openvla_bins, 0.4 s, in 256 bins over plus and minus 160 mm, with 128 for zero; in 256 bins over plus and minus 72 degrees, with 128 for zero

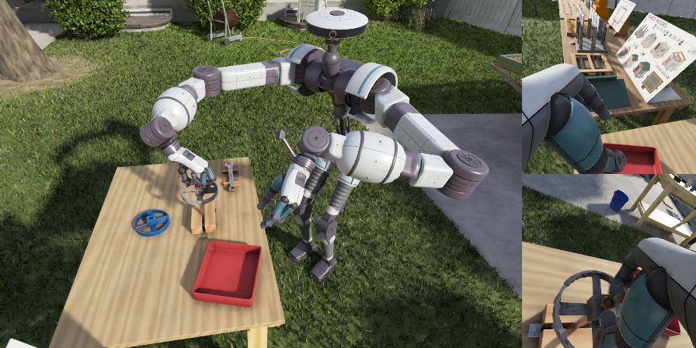R -234 46 1157, -2 80 60, 96 19 -22, 15, tips 25 33 133, 26 82 135, 9 54 83. L 9 114 888, -64 66 39, -13 -59 79, 34, tips 21 -20 153, 22 -95 154, 8 -54 93. Base. Camera 1786, 1 -81 -59

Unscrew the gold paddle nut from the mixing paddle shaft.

126 127 129 127 184 169 29 128 131 128 128 127 128 128 128 132 128 128 128 128 128 128 73 128 128 128 128 128 128 128 128 128 128 128 128
